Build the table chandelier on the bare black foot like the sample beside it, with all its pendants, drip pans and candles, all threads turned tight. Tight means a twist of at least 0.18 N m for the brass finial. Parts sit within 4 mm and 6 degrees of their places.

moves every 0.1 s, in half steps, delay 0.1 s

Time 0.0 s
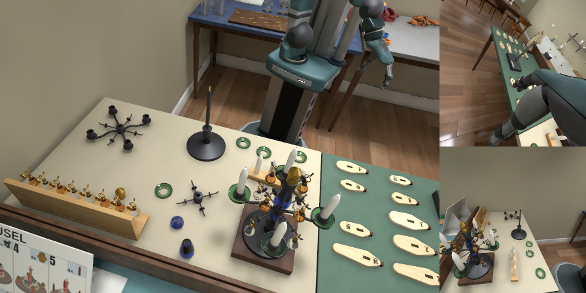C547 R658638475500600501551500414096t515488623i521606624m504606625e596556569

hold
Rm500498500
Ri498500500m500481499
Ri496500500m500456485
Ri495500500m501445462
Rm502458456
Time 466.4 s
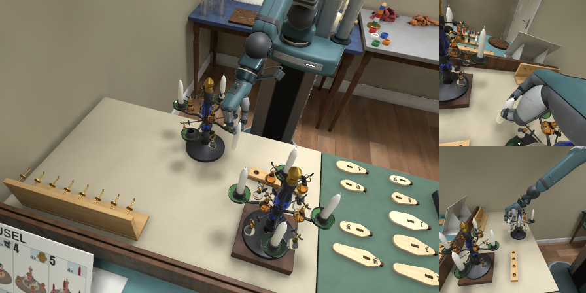C547 R519638399518595475419500442006t515530624i516558626m506545563e570539494

R394456527504520498500
R394462527501520498500
R397470526498520499500
R411484523496518500500
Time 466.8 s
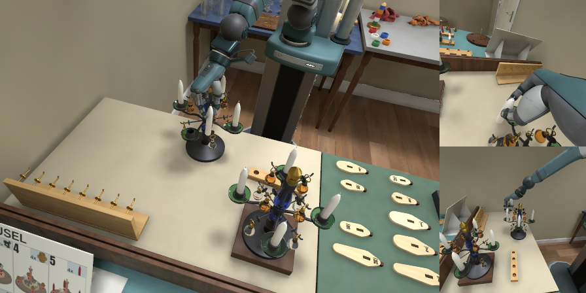C547 R498630404516595472411502454006t515530624i516558626m506545563e564541496

R431498520495514501500
R461504512495508501500
R484502507
hold
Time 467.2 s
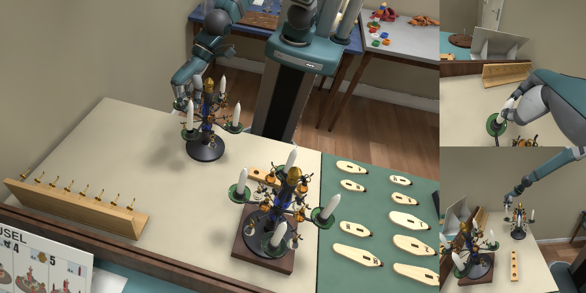C547 R491631406514594469409500459006t515530624i516558626m506545563e560542497

R499500502500500500500
hold
R500502500
R500504500501502498500
R498504499502502497500
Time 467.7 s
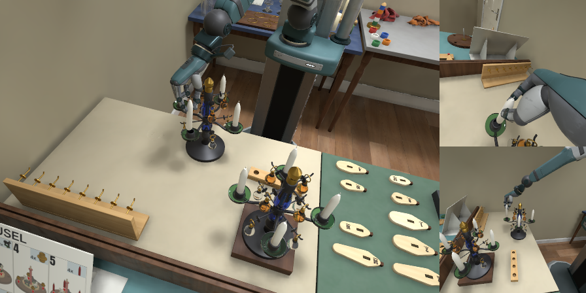C547 R491631406515594469409501459006t515530624i516558626m506545563e560542496

R498504499502502497500
R499504497502502497500
hold
R500502500499502497500
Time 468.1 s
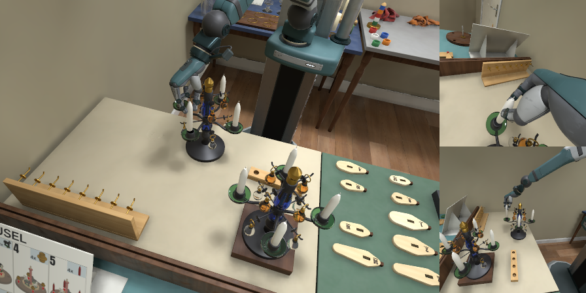C547 R491632406516594470408503460006t515530624i516558626m506545563e559543496

R500504500500502496500
R500506500
R500506500501500498500
R499506502
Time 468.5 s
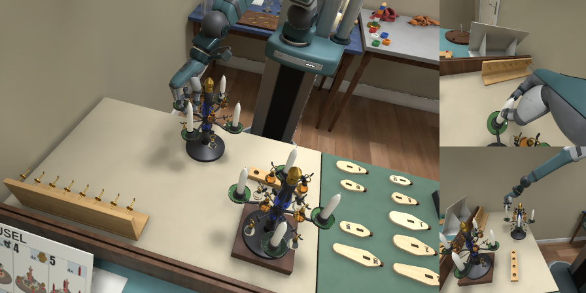C547 R491633406518594470408505461006t515530624i516558626m506545563e559544495

R499506502
R500508500
R500510500
R500512500
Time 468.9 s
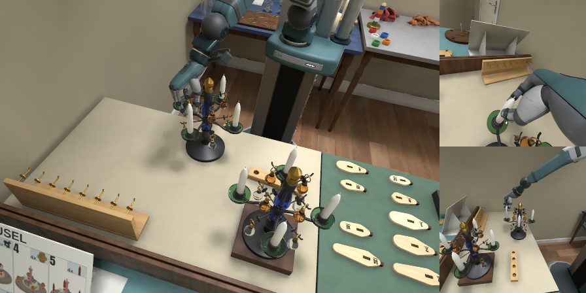C547 R491635406518594470408505461006t515530624i516558626m506545563e558544495

R500512500
R500512500
R500510500
R500510500
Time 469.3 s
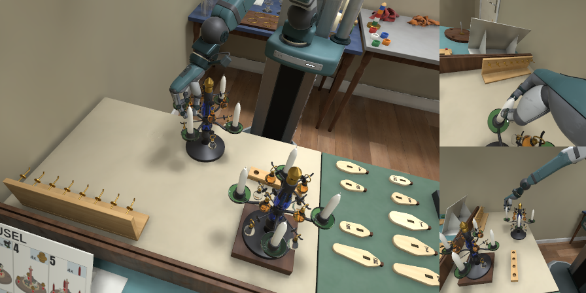C547 R491637406518594470408505461006t515530624i516558626m506545563e558545494

R500510500
R500508500
hold
hold
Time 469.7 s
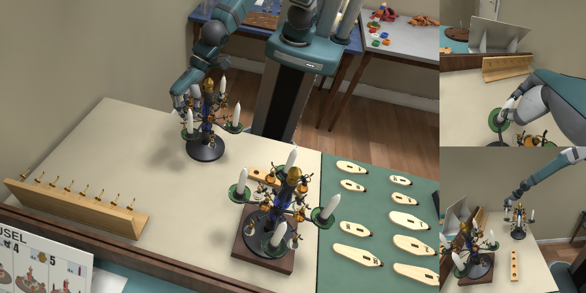C547 R491639406518594470408505461006t515530624i516558626m506545563e557545493

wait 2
Rt500506499i501495499
Rt499500500i500499500
Rt500498500i500502500
Rt500496500i499504500
Rt500492499i499511499m500500502
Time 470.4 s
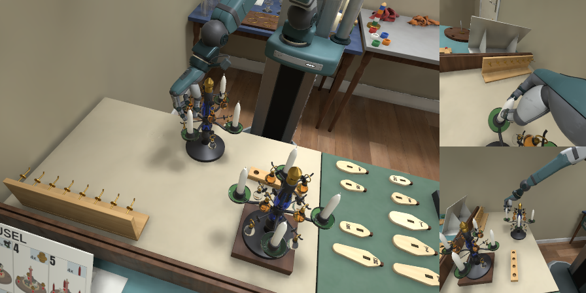C547 R491639406518594470408505461009t515528625i516560626m506545563e557545494

Rt500493500m500497504
Rt500498500m500500505
Ri500502500m500500504
Rm500500506
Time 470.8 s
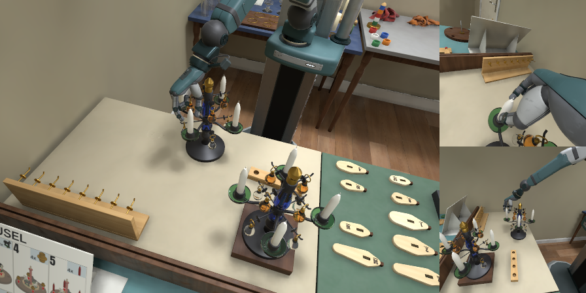C547 R491639406518594470408505461019t515522624i515570625m506544567e557545494

Rm500500505
Rt500501500m500500505
Rm500500502
Rm500500502
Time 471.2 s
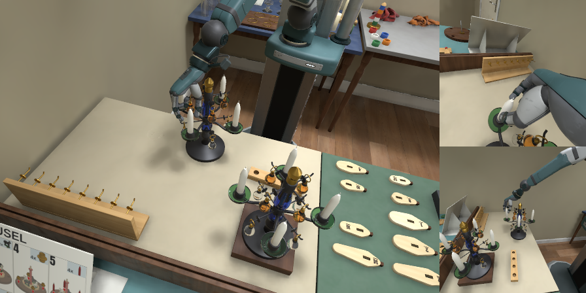C547 R491639406518594470408505461018t515524624i515570625m506543573e557545494

R497486505500502500500
R492458514
R482430515500504500500
R472412509500504500500
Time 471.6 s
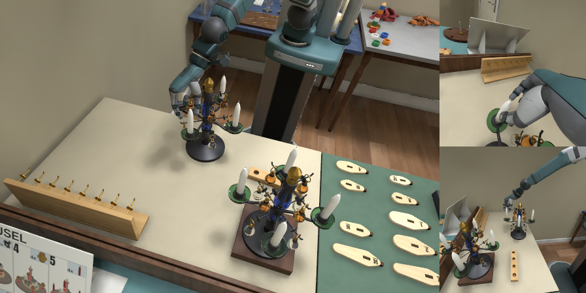C547 R489633407517594470407505462017t515524624i515570625m507543574e559543496

R462410501500504500500
R459414495500504500500
R465426493500504500500
R473444494
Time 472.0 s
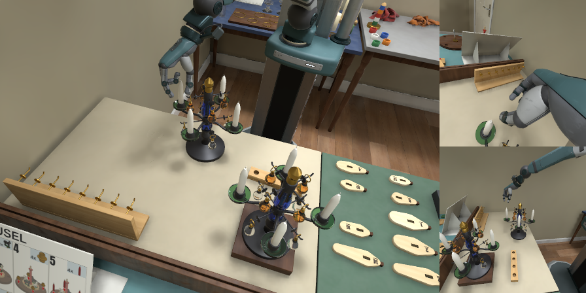C547 R482615407516594470406505465017t515524624i515570625m507543574e558542498

R483466497500502500500
hold
hold
R500500500
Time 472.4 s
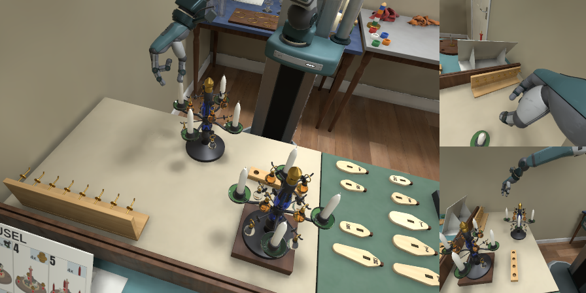C547 R479609407516594469406505467017t515524624i515570625m507543574e558543498

hold
hold
hold
hold
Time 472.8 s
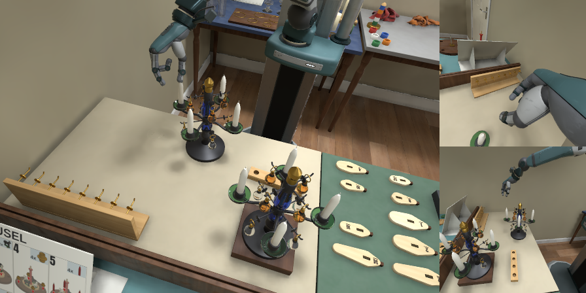C547 R479609407516594469406505467017t515524624i515570625m507543574e558543498

hold
hold
hold
hold
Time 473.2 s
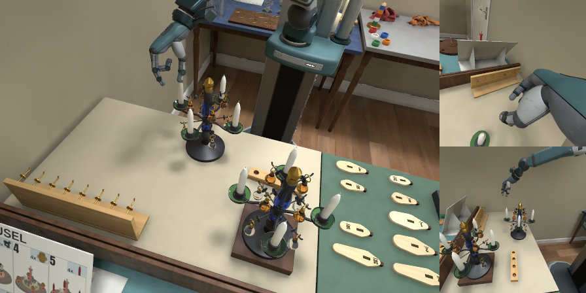C547 R479609407516594469406505467017t515524624i515570625m507543574e558543498

done
